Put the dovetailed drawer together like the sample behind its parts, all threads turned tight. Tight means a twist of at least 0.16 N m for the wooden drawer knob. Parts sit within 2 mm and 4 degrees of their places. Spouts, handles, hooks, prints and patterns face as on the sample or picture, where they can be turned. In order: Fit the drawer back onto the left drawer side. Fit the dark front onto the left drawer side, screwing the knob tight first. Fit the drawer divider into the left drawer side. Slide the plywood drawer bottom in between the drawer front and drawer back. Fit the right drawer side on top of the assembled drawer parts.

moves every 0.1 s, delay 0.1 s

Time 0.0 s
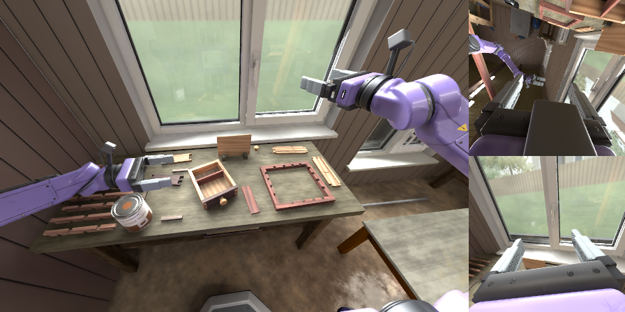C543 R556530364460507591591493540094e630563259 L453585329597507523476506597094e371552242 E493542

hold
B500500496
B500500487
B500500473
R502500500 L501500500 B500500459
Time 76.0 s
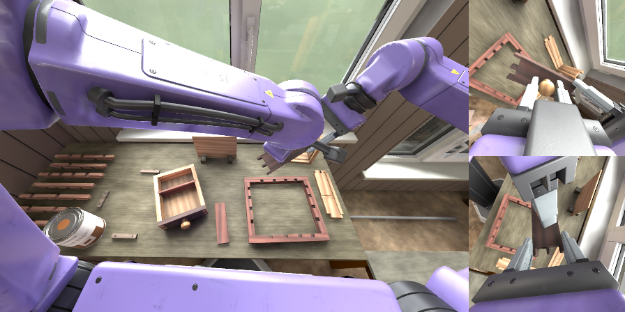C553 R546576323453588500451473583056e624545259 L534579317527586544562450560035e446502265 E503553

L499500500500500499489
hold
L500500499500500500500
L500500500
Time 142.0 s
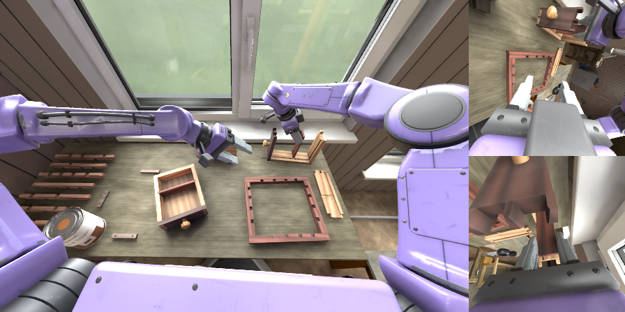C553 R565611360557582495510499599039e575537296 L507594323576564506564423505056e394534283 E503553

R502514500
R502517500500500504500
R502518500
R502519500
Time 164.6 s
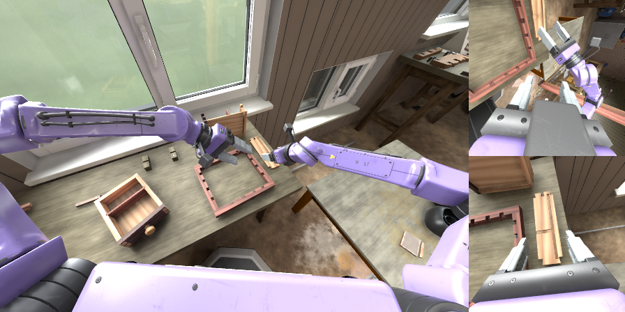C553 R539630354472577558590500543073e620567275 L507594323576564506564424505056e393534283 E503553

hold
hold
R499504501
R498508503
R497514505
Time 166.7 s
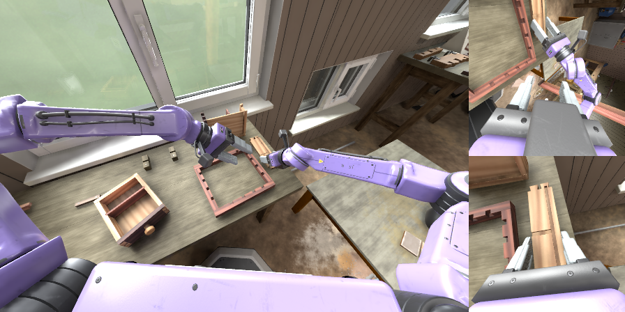C553 R538639357473577558591500542056e617571279 L507593323576564506564424505056e393534283 E503553

hold
hold
R500500500
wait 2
R500495500 L498501504500500498519
R500490499 L496502510500500495500
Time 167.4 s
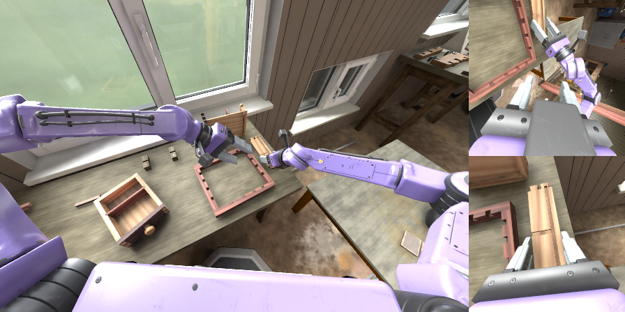C553 R538639357473577558591500542056e617571279 L507593323576564506564424505056e393534283 E503553

R498483499499500502500 L491504521501500490500
R496479498498500505500 L487506530501500486500
R493476497495500510500 L482508540502500481500
R490476496493499514500 L479510546502499478500
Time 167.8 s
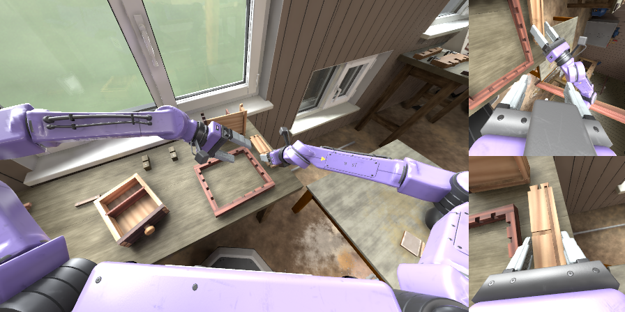C553 R537635357472577557591502542056e618569278 L505594328581558506558418505075e389542284 E503553

R487479494491499518500 L477511550502499476500
R485482494490499520500 L475511552502499476500
R485483494490499522500 L475511552502499475500
R484484493489499522500 L475511551502499475500
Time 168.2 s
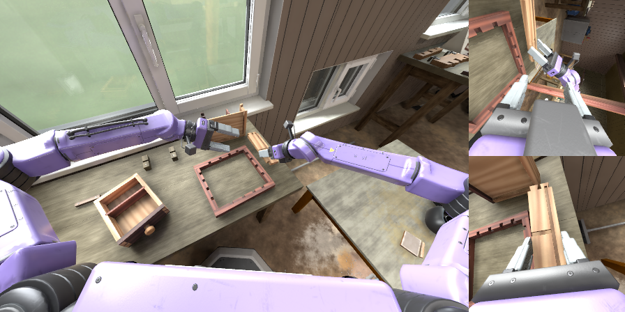C553 R534628355458576550588522542056e620568275 L498597343593536507536407503075e384562286 E503553

R485484493489499522500 L477510547502499477500
R484484493489499522500 L479509541502499479500
R485484493489499523500 L484506532502499484500
R485483493489499523500 L489505522501499489500
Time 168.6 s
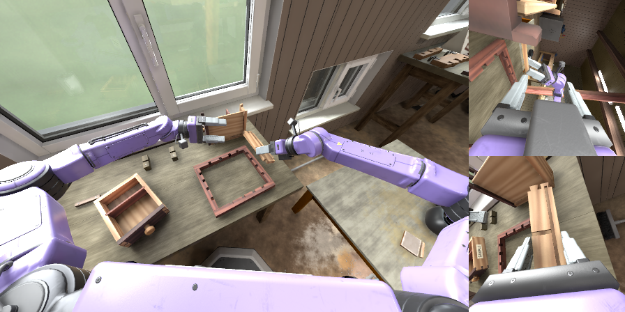C553 R529623353440569540579547538056e621571273 L490601359599510508510401501075e387577288 E503553

R485483493489499523500 L494502512501499494500
R485483493489499522500 L498501505
R485483493489499522500
R486482494489499522500
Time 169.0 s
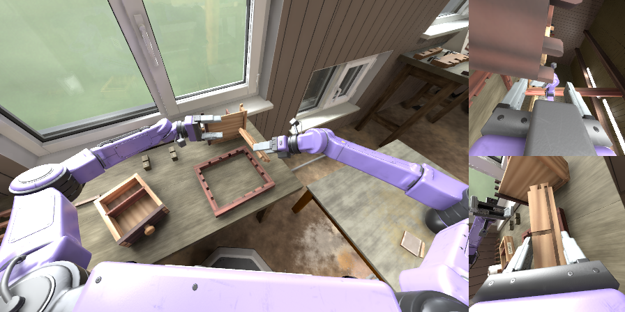C553 R523618350423556531564570532056e622575272 L487602365600500509500400500075e389582290 E503553

R486482493489499523500
R486482493489499523500 L500500500
R486482494489499523500
R486482494488498523500
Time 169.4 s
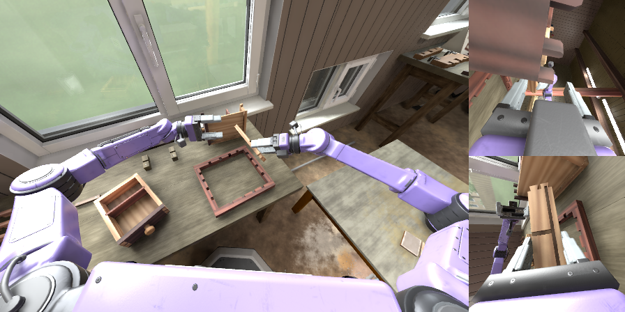C553 R519613348411539524544587522056e622582271 L487602365600500509500400500075e389582290 E503553

R487481494488498523500
R488481494489499522500
R489482494490499521500
R490484495491499518500e492524496
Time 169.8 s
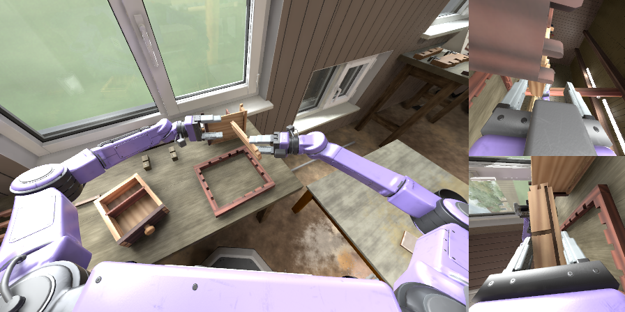C553 R515607346403518518520597510056e620589271 L487602365600500509500400500075e389582290 E503553

R492488496493499515500e492523496
R494492498495500510500e493519496
R497496499497500506500
hold
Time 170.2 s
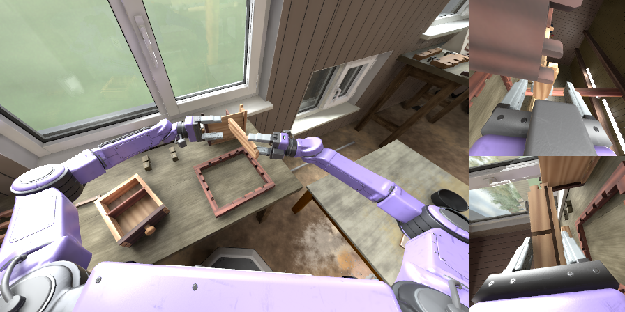C553 R512603345401502517502600501056e617597270 L487603365600500509500400500075e390583290 E503553

hold
R500499499
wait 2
L504500500
L509500501500500499500
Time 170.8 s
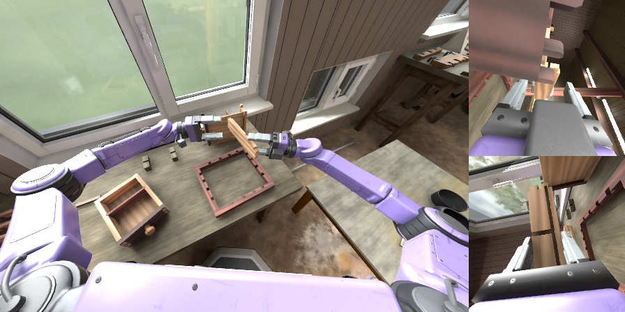C553 R511603345401500517500600500056e617598270 L487603365600500509500400500075e390583290 E503553

L516500501e508506506
L522500502e511507508
L524500502
L523500502
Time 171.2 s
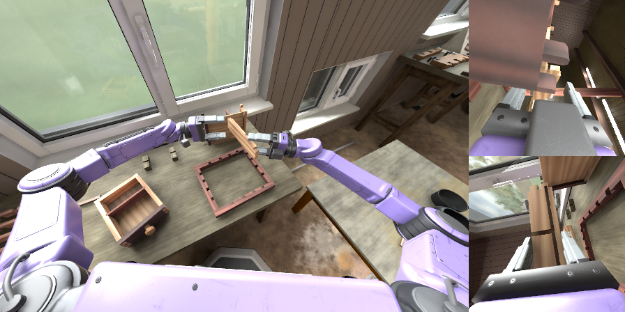C553 R511603345401500517500600500056e617598270 L491603365600499509499400500075e392584292 E503553

L518500501
L512500500
L506500500
hold
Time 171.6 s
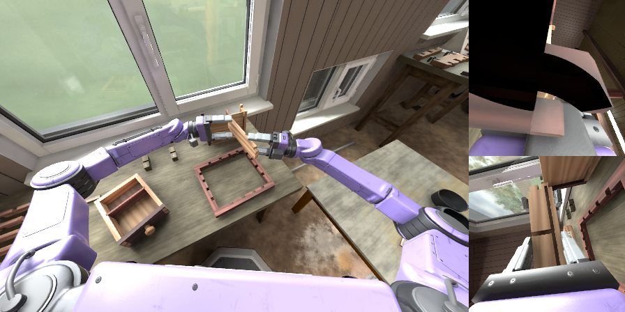C553 R511603345401500517500600500056e617598270 L498603366600499509499400500075e395585294 E503553

L501500500
hold
L500500500500500500460
L500500500500500500460
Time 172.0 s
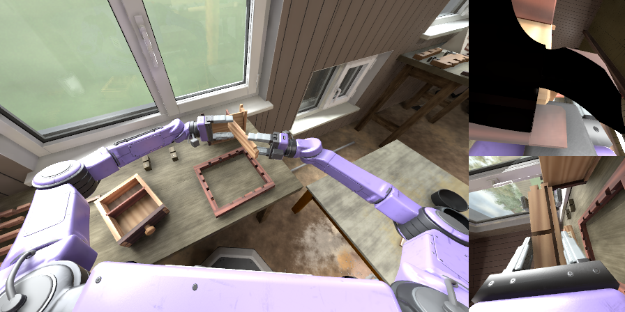C553 R511603345401500517500600500056e617598270 L498603366600499509499400500060e395585295 E503553

L500500500500500500460
L500500500500500500490
L500500500500500500490
L500500500500500500490
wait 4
R500499500500500501516
hold
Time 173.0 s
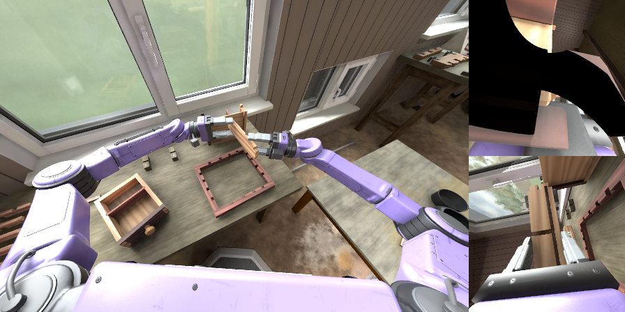C553 R511603345401501517501600500056e617598270 L498603366600499509499400500057e395585295 E503553

hold
hold
R502500499
R507500498
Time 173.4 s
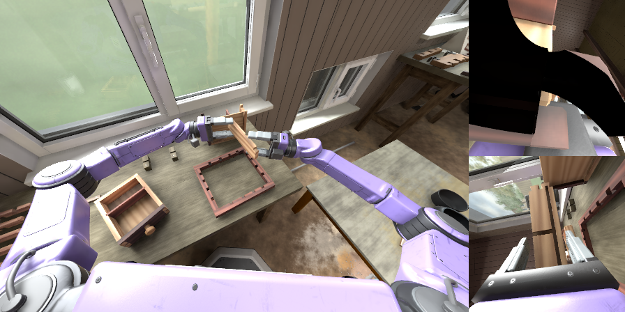C553 R511602345401500517500600500072e617598270 L498603366600500509500400500057e395585295 E503553

R514500497500500499500
R523500497
R528499499499501496500
R528499503498502493500 L500499499
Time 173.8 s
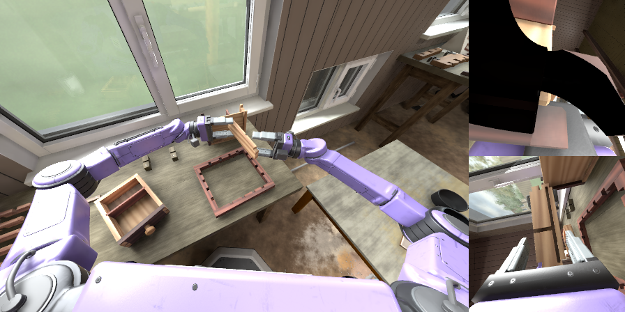C553 R516602344401501517501600500072e619597268 L498603366600500509500400500057e395585295 E503553

R521498509496503488500 L500497500498500500500
R513498515495504484500 L499492500496500501500
R506496521494506480500 L498485502493499503500
R502496524494507478500 L497477503488498506500
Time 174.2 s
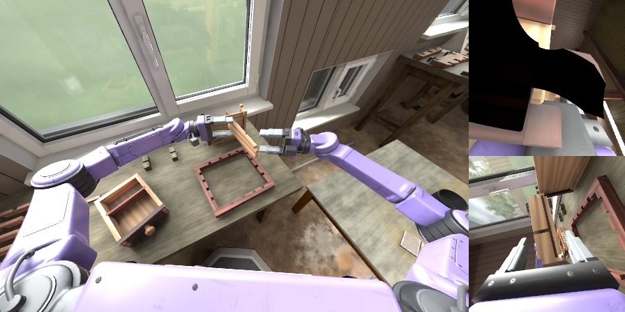C553 R523602347403514520514599495072e622591266 L498602366600500509500400502057e395584295 E503553

R501495525493508476500 L496469504484498509500
R501495525493508476500 L494464505480497510500
R501495525493508476500 L493463506479496511500
R502495525493507476500 L491465507478495511500
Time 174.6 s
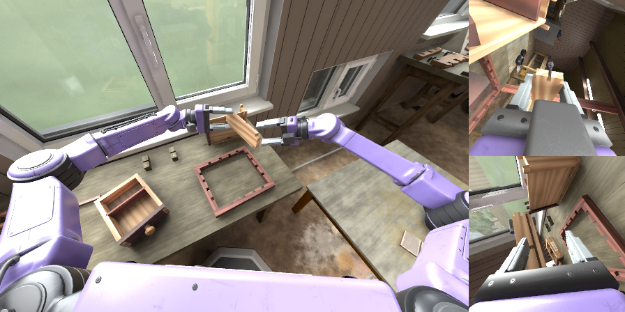C553 R523601355412540525538592486072e621580272 L497592367599512511509402520057e393574295 E503553

R502495524493507477500 L490468508478494512500
R502495523494507478500 L490471508477493511500
R502496519495506482500 L490474509478492512500
R502496514496505486500 L489478509478491511500
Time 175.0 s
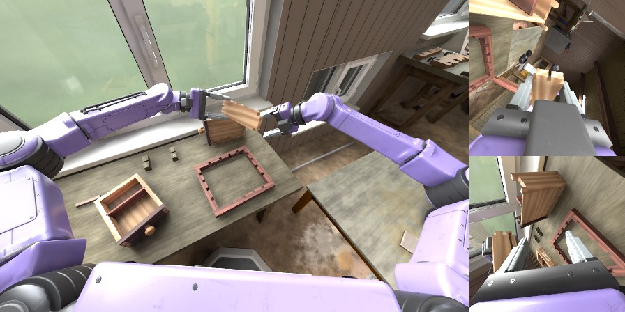C553 R524599363427563528558578476072e616569281 L494582370595527513519412544057e394560295 E503553

R502498509497503491500 L488481510478491511500
R501498504499502495500 L488485510478490511500
L488488511479489511500e514474499
L488492510480488511500
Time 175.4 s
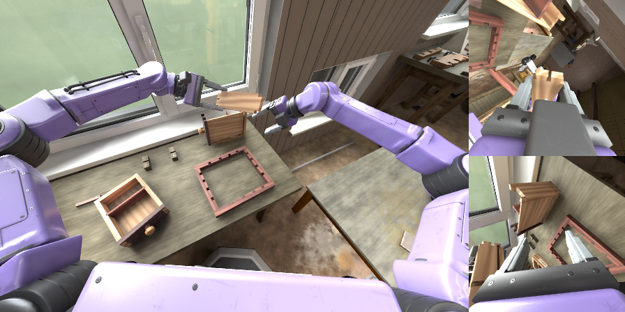C553 R524599366435571528565571472072e612563285 L490576373590542514524429566057e397548294 E503553

L487495511480487511500
L486498511481487511500
L487501510481486511500
R500500500 L487504510482485511500
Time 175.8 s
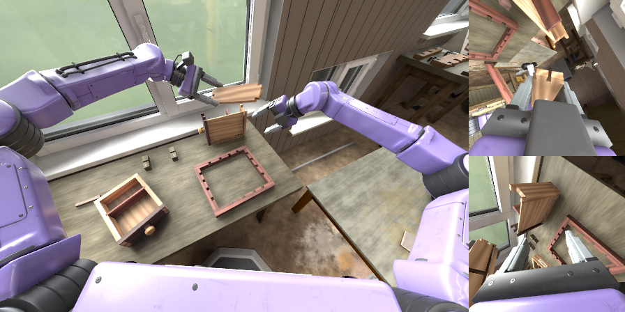C553 R524598366435571528565571472072e612563285 L486575377581556515521448583057e402540294 E503553

L487508510482484511500
L486511510483484511500
L487514510483483510500
L487517509484483510500
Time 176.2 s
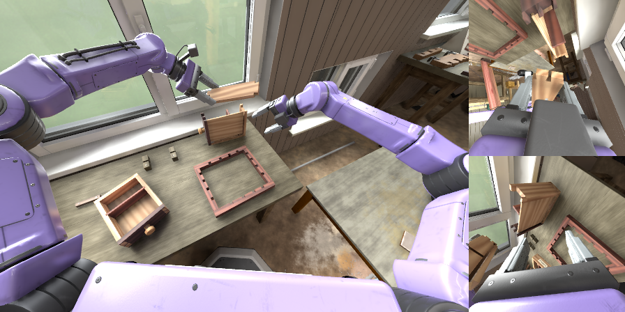C553 R524598366435571529565571472072e611563285 L481578380571569515510468594057e409535295 E503553

L488519508485482510500
L488522508486482511500
L489525507486481511500
L489528507487481511500
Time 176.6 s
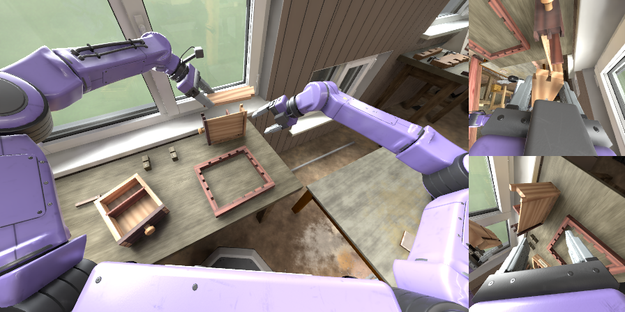C553 R524598366435571529565571472072e612563285 L477585383557581516491487599057e417532296 E503553

L490530506488481510500
L491529506490482509500
L493525504492485508500
L495519502494489506500e510503505
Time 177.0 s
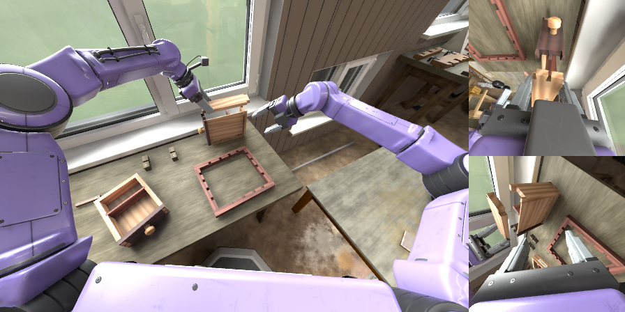C553 R524598366435571528565571472072e611563284 L474594385546588515473497596057e422531298 E503553

L497512501496493504500
L498506501
hold
L500501500
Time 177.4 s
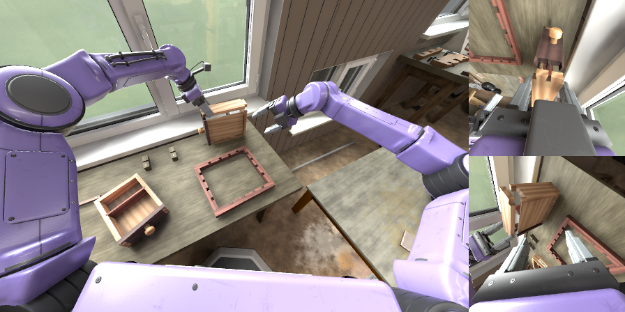C553 R524598366435571528565571472072e612563284 L473598386540590515466500594057e425532299 E503553

hold
hold
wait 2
L500501499500499500500
L500502499
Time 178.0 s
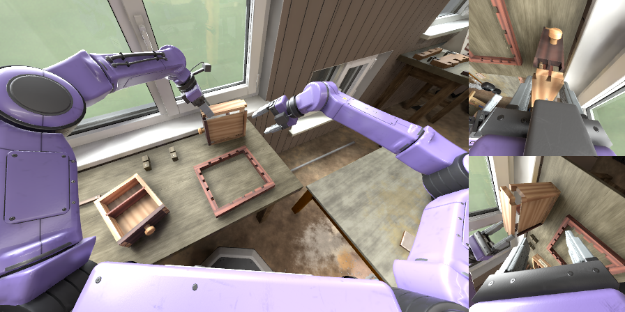C553 R524598366435571528565571472072e611563285 L473598386540590515466500594057e425532299 E503553

L500505498500499501500
L500506499
L500507499
L500508499499500500500
